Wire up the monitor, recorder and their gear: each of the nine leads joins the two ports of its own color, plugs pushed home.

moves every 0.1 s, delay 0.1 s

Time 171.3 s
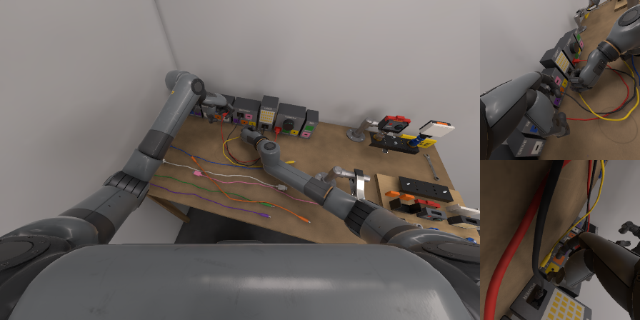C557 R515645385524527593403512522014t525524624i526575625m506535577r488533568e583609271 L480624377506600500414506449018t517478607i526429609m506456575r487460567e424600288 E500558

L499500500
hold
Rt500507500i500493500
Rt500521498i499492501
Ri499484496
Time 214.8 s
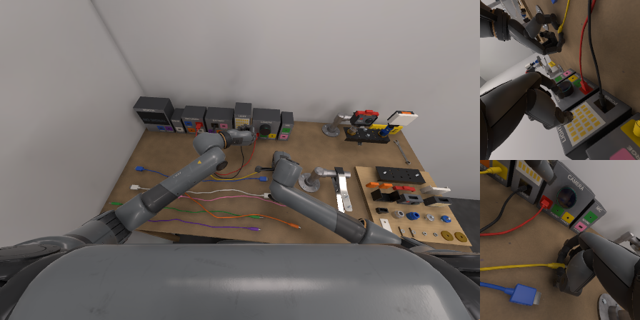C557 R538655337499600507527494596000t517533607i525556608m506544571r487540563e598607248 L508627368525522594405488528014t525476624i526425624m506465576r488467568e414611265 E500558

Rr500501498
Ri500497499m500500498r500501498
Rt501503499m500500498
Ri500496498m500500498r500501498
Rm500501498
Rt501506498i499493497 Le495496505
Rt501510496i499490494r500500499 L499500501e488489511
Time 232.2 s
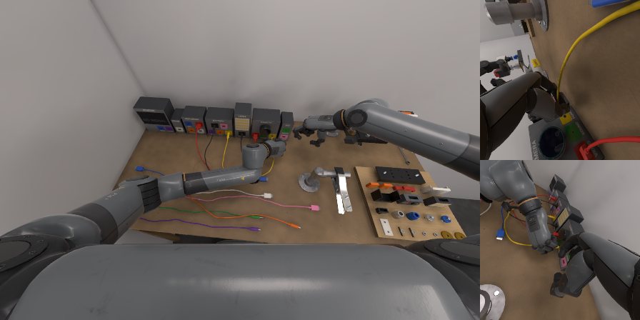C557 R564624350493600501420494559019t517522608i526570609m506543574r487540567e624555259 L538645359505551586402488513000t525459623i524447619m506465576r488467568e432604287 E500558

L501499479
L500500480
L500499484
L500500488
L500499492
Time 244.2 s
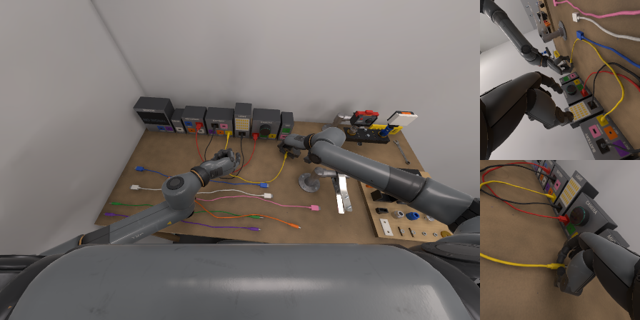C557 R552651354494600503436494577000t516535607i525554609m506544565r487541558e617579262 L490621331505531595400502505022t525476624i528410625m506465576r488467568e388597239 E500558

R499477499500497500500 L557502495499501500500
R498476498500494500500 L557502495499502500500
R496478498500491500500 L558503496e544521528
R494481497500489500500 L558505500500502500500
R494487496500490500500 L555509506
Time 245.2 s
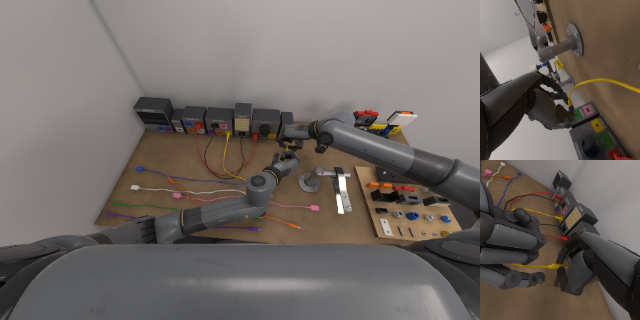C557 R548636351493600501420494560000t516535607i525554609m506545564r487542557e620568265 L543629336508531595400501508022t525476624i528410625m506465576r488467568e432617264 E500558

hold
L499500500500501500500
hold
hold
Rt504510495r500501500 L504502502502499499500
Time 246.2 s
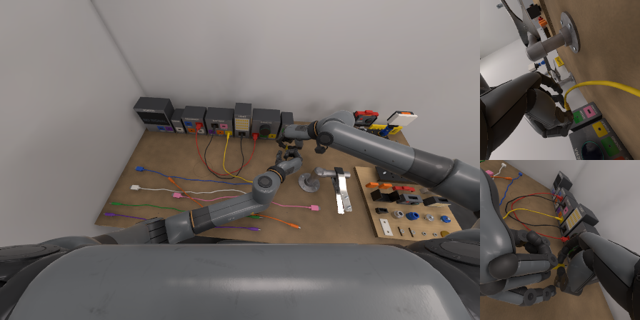C557 R548636351493600502420493559000t516535607i525554609m506545564r486543557e620569265 L548633340507524597400502506022t525476624i528410625m506465576r488467568e438618263 E500558

L500500502
hold
hold
L499500500
L498501500
L498501500
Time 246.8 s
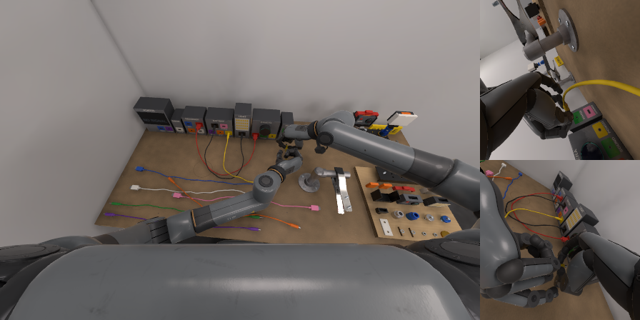C557 R548636351493600502420493559000t516535607i525554609m506545564r486543557e620569265 L548633341507524597400502507022t525476624i528410625m506465576r488467568e439618263 E500558

hold
hold
hold
Lt499490499i499508500
Lt499486499i499507501
Rt504510496i499488492 Lt500486498i499509500
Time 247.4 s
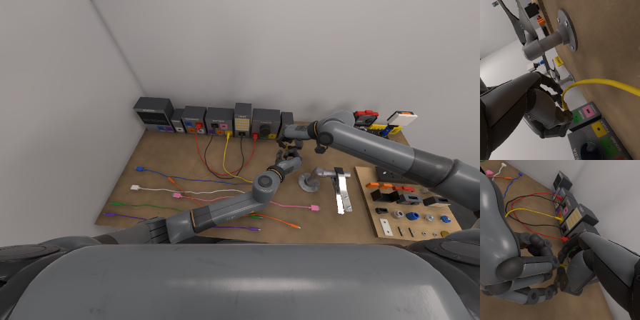C557 R548636351493600502420493559000t516535607i525554609m506545564r486543557e620569265 L548633341507524597400502507016t524472624i527413625m506465576r488467568e439618263 E500558

Lt501487498i499509500
Lt501491498i499509500
Lt501491498i499509500
Lt501487496i499509499
L500499500t502487495i499509499
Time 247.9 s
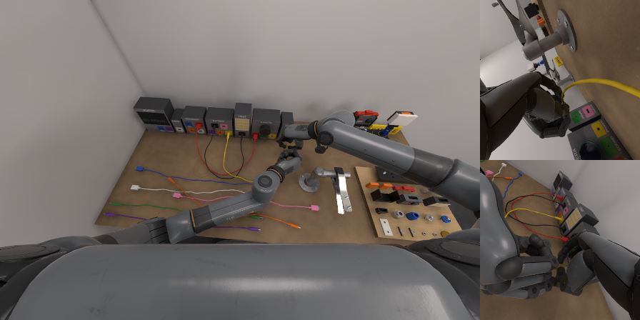C557 R548636351493600502420493559000t516535607i525554609m506545564r486543557e620569265 L547633341507524597400502506000t525457622i526424626m506465576r488467568e439618263 E500558

Li499509498
Lt501493497i499509498
Lt500496498i499509498
Lt499499499i499509498
Lt498502499
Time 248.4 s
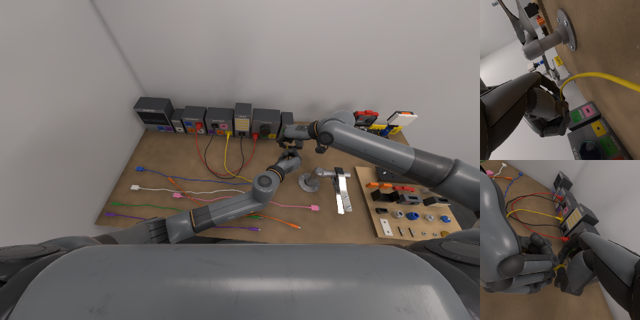C557 R548636351493600502420493559000t515535607i524553609m506545564r486543557e620568265 L547633341507524597400502506000t526453621i525434624m506465576r488467568e439618263 E500558

Lt498502499i499509497
Li499509497
Lt500497500i499508497
Lt501493499i499508497
hold
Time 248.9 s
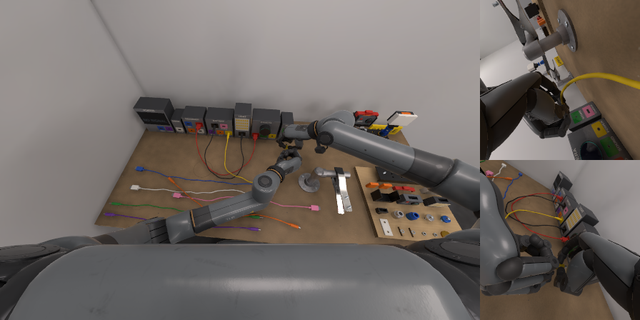C557 R548636351493600502420493559000t516534607i525553609m506545564r486543557e620569265 L548633341507524597400502507000t524459622i525440622m506465576r488467568e439618263 E500558

Lt502487496i499508497
Lt503483493
Lt504481491
Lt504480490
Lt503480490
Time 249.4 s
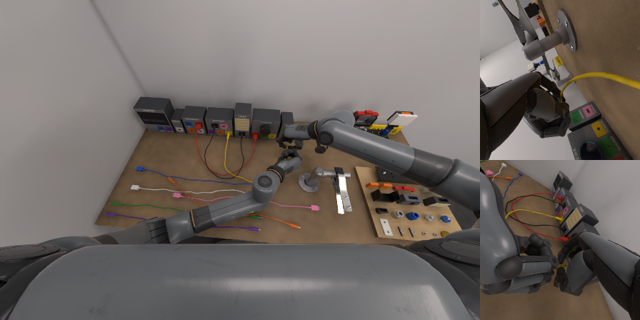C557 R548636351493600502420493559000t516534607i524553609m506545564r486543557e620569265 L547633341507524597400502506000t526455622i525438623m506465576r488467568e439618263 E500558

Lt502480489
hold
hold
hold
hold
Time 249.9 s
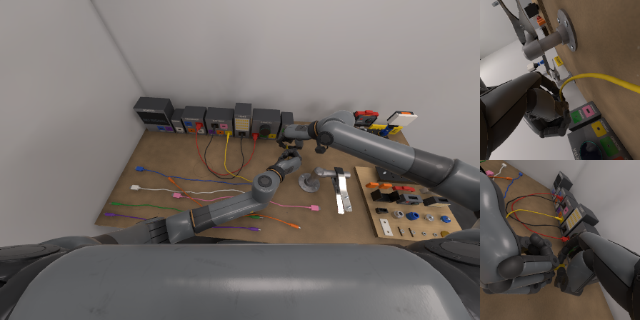C557 R548636351493600502420493559000t515535607i524553609m506545564r486543557e620568265 L547633341507524597400502507000t526453620i525436623m506465576r488467568e439618263 E500558

hold
hold
Rt503506498i499493495 L500499500
R499499500t500501500i500499500
Rt500499500i500501500 L500498500
R500499500t500498500i500502500
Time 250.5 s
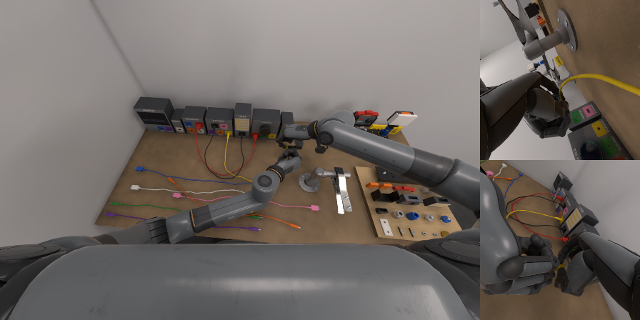C557 R547636351493600502420493559000t514534607i525554610m506545564r486543557e620568265 L547633341507524597400502507000t527452620i525435623m506465576r488467568e439618263 E500558

R500499500t501498500i500502500 L500499500
R501498500t501497500i500503500 L500499500
R502492502t502492500i501511499m500499504r500499503
R505486504t503486500i502518498m500499507r500498506
R516480502t502490500i501514499m500498507r500497507
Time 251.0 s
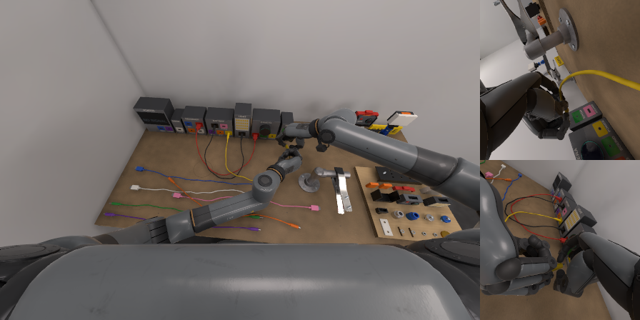C557 R548633352493600502420493559009t516528607i525562609m506544566r487542558e620568265 L548632341507524597400502507000t527451620i525434623m506465576r488467568e439618263 E500558

R529476499t501497500i501506500m500500506r500499506
R533479497i500500501m500500505r500499504
R529485495r500500503 L499500500
R518492497i500499500 L494503506499500502500
R508498499 L488508515498500504500
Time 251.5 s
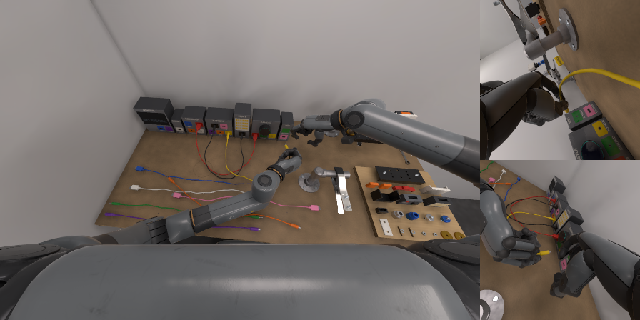C557 R562623351493600502420493559019t517522607i526571609m506544574r487540566e624557260 L547633342507524597400502507000t527451619i525434623m506465576r488467568e439618263 E500558

L480515527496499507500
L476520535494499510500
R500501501 L481521535495500508500
L488519531497500505500
L495513520
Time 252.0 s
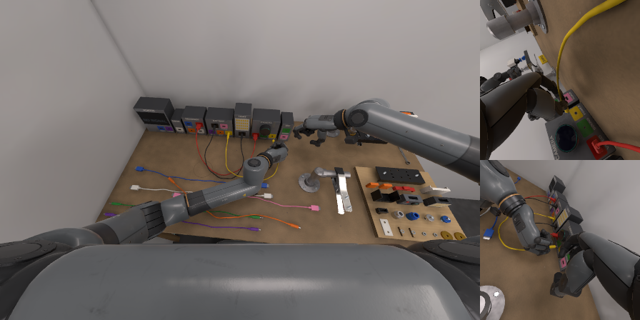C557 R564623350493600502420493559019t517522607i526571609m506544575r487540567e624556258 L538643357503531595401489506000t527451619i525434623m506465576r488467568e435614272 E500558

R500500499 L499507509
hold
hold
hold
hold
Lt499500501
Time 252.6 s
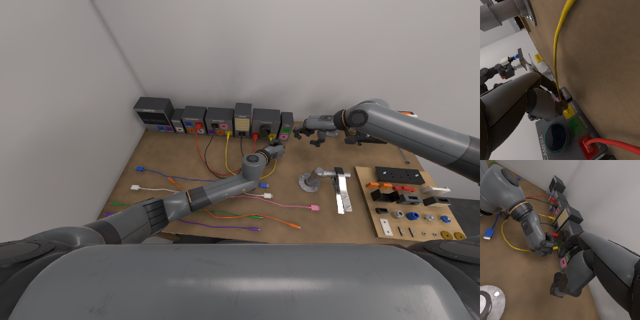C557 R563623350493600502420493559019t517522607i526571609m506544575r487540567e624556259 L537645361502532595401488506000t527451619i525434623m506465576r488467568e437613275 E500558

L500500499t498501501
Lt497501501
Lt497497499
Lt498491497
Lt501486495
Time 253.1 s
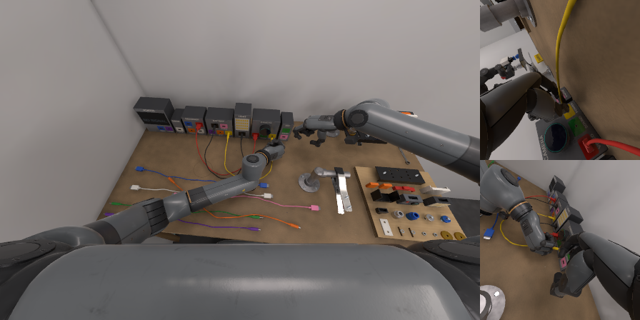C557 R563623350493600502420493559019t517522607i526571609m506544575r487540567e624556258 L537645361502532595401488506000t524458623i525439622m506465576r488467568e437613275 E500558

Lt503487495i499510498
Lt505487494i499515493
Lt506487494
Lt506487493i499515493
hold
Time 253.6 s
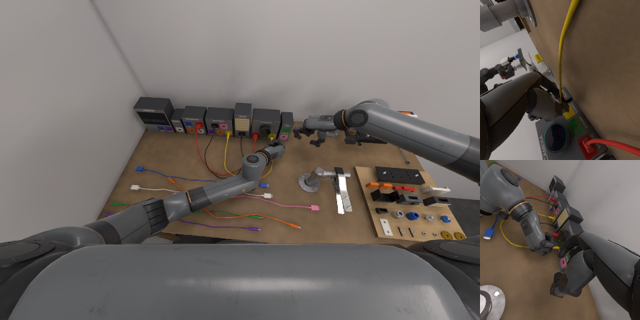C557 R563623350493600502420493559019t517522607i526571609m506544575r487540567e624556258 L537645361502532595401488506000t526456622i525441622m506465576r488467568e436613275 E500558

Lt499493496i499509496
Lt496499500
Lt496500501
Lt496499500
hold
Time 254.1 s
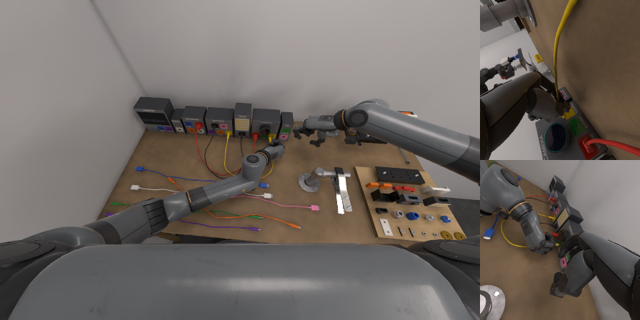C557 R563623350493600502420493559019t517522607i526571609m506544575r487540567e624556258 L537645361502532595401488506000t528457622i524447619m506465576r488467568e436613275 E500558

hold
Lt498496499
hold
hold
hold
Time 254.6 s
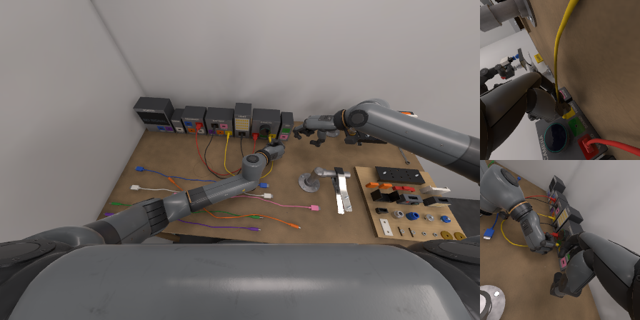C557 R563623350493600502420493559019t517522607i526571609m506544575r487540567e624556258 L537645361502532595401488506000t528459623i524448619m506465576r488467568e436613275 E500558

hold
L500499497
L500499494
L500499488
L500498483
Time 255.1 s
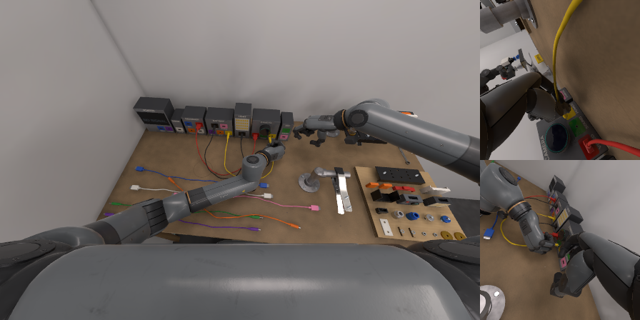C557 R563623350493600502420493559019t517522607i526571609m506544575r487540567e624556258 L537645360502532595401488506000t528459623i524448619m506465576r488467568e436613274 E500558

L500498480e493503494
L501498479
L501498480
L501498480
L500498483
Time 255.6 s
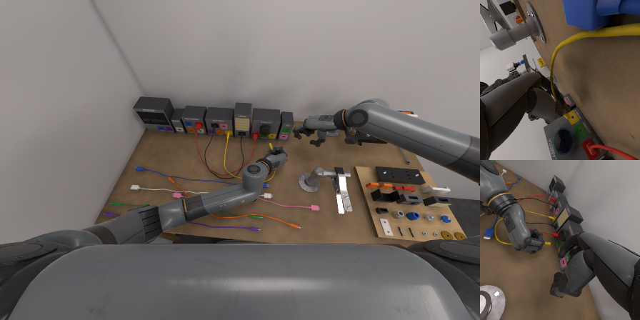C557 R563623350493600502420493559019t517522607i526571609m506544575r487540567e624556258 L537644349502532595401488506000t527460623i524449618m506465576r488467568e433615270 E500558

L500499487
L500499492
L500500496
hold
hold
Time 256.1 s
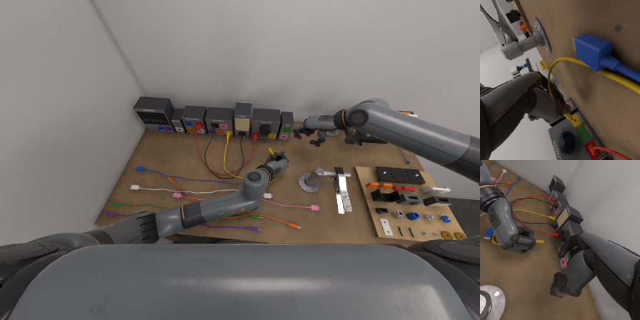C557 R563623350493600502420493559019t517522607i526571609m506544575r487540567e624556258 L537643343502532595401488506000t527460623i524449618m506465576r488467568e431616266 E500558

hold
R492502501500497499500t500504500i500496500
R481505503500493499500t500502500i500497499
R466510505500488500500t500501500i500499500
R453515506500483500500i500499500e483528531
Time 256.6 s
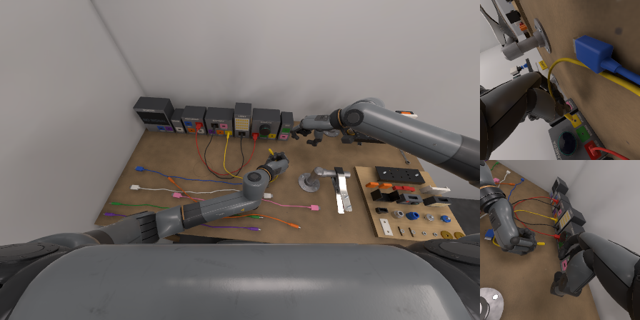C557 R559624351493600501417494555015t517524607i526568609m506544575r487540567e623559261 L537643343502532595401488506000t527460623i524449618m506465576r488467568e431616267 E500558

R446518507500480500500t501504499i500495499m500500498r500500498e476530538
R448520507500481500500t500501500i500500501m500500501r500500501e472528537
R463525504500487500500t501504499i500496499m500500499r500500499
R480527500500493500500t500500501i500501501m500500501r500500501
R493520498501497500500t500502500i500497499
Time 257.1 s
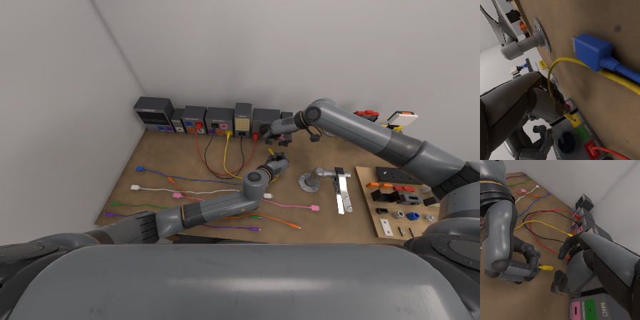C558 R535635354494600498404494526012t518526607i526566609m506544574r487540566e611574278 L537643343502532595401488506000t527460623i524449618m506465576r488467568e432616266 E500558

R499510499t499499501i500502501
hold
hold
Rt500499500
hold
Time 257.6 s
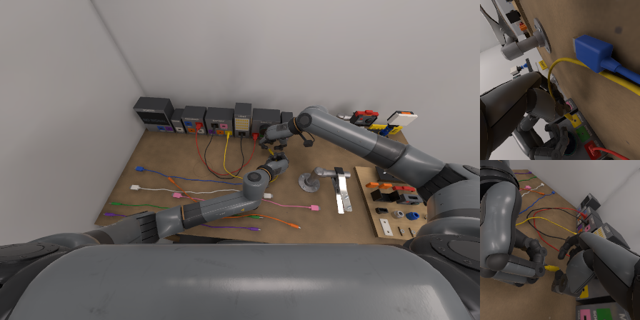C557 R532641354494600499403494524012t517526608i526567609m506544575r487540567e609577279 L537643343502532595401488506000t527460623i524449618m506465576r488467568e432616266 E500558

hold
hold
R499500499
hold
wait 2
R500502499
